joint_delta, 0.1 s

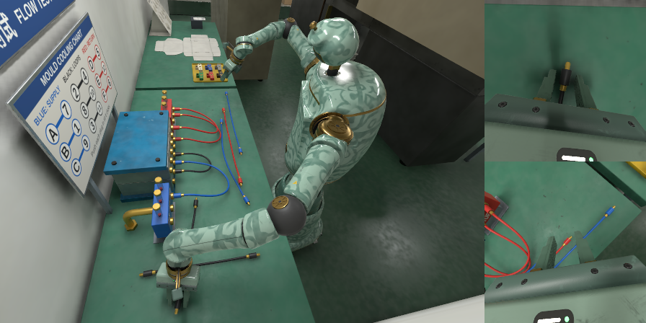R joints 129 60 -119 117 -130 87 -129, 528 -315 207, 45 -13 -88, -29 -96 0, 34. L joints 99 70 -122 65 -127 74 -99, 452 685 15, -3 46 -89, 100 8 1, 33. Torso joints 292. Base. Camera 310 799 790, 4 -67 -74, -98 -15 9

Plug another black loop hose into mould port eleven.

R500499500499500500500500 L499502502503500496504467 B500500500
